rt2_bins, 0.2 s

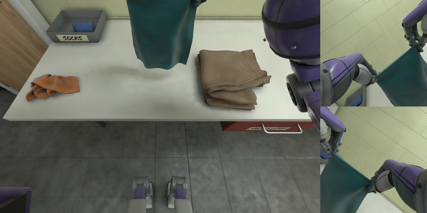R 549 -93 1117, 46 9 -88, 87 16 47, 0, tips 15 39 126, 22 52 126, 5 50 125, -13 47 122. L 548 83 1119, 46 -8 -88, -87 15 -47, 0, tips 15 -44 124, 23 -53 126, 4 -42 123, -13 -47 122. Base. Head 0 62. Camera 163 0 1252, 47 0 -88, 0 -100 0

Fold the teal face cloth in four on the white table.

0 128 128 128 128 128 128 255 128 128 128 128 128 128 128 128 128 128 128 128 128 128 128 128 128 128 255 128 128 128 128 128 128 128 128 128 128 128 128 128 128 128 128 128
